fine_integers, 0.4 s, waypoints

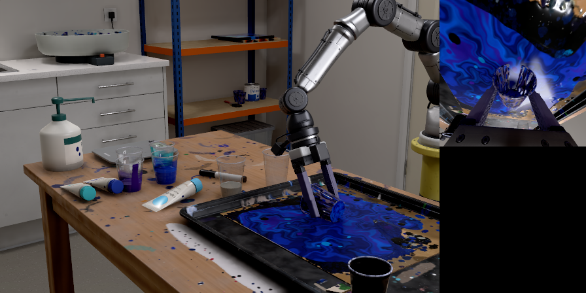R 500 63 829, -4 42 -91, -100 -9 0, 62. Camera 1329 896 1284, -54 -80 -26, -83 56 -2
50017,6341,82945,-20819,18929,4554,6180

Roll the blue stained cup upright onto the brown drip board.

50016,6343,82954,-20827,18917,4541,5554
